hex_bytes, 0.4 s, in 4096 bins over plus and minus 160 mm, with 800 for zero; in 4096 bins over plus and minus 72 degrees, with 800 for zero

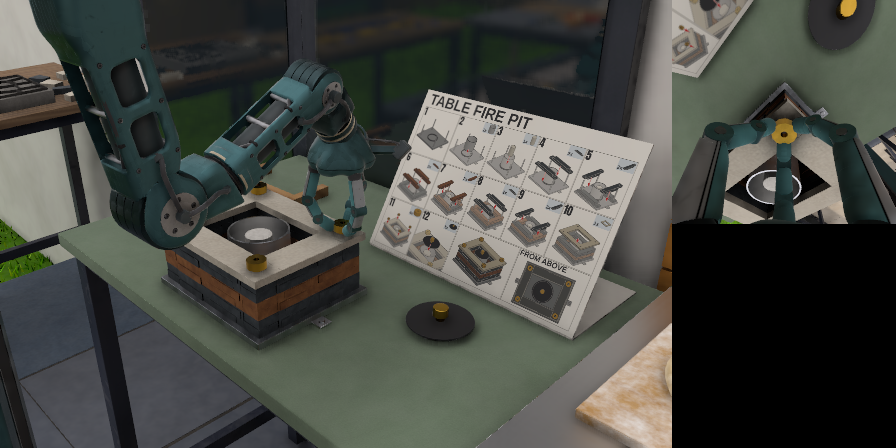R 1 474 979, 0 100 0, -52 0 -86, 22, tips 0 -20 149, 17 10 151, -16 9 150. Base. Camera 603, -1 44 90, 100 2 0

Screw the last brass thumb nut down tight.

80A7F67FE7FF801807D508006D68AC9AF8EC9436658F993F800800800
